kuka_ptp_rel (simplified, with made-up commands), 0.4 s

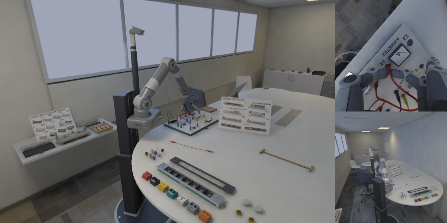R joints -55 39 15 101 -44 44 68, 340 524 52, 22 5 -98, 95 20 22, 5, tips 0 -18 157, 30 103 174, 0 10 159, -30 96 176. Torso joints 973. Base. Camera 686 -1408 798, -27 90 -35, 96 28 -2

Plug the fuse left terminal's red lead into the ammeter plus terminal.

PTP_REL {A1 -0.37, A2 -0.50, A3 0.39, A4 -1.16, A5 0.27, A6 1.90, A7 -1.01}
GRIP(19.6)
SET_thumb({thumb_x 0.0, thumb_y -15.9, thumb_z 6.2})
SET_index({index_x 0.0, index_y 10.8, index_z -7.4})
SET_middle({middle_x 0.0, middle_y 26.6, middle_z 8.7})
SET_ring({ring_x 0.0, ring_y 24.8, ring_z -15.4})
